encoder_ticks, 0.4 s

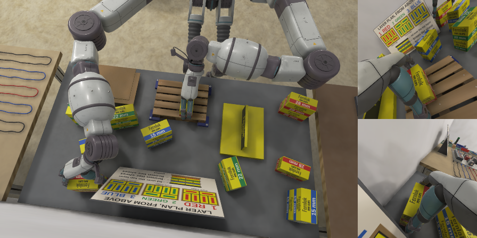R joints 125 43 -96 63 53 -83 115, 981 -499 103, 26 2 -97, 8 -100 0, 119, tips 21 -13 152, 30 132 152, 6 125 154. L joints 120 20 -91 124 48 -97 98, 597 -119 96, 0 1 -100, -100 6 0, 119, tips 21 26 146, 30 -147 142, 6 -140 149. Torso joints 311. Camera 1075 -136 1037, -38 -2 -93, -6 100 1
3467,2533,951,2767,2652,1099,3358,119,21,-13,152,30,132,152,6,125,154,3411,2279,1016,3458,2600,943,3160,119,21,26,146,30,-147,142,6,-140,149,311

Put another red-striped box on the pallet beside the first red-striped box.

3478,2540,955,2779,2652,1090,3350,107,21,18,157,29,109,158,6,113,155,3447,2313,1063,3462,2658,907,3162,119,21,23,146,30,-143,146,6,-139,149,310
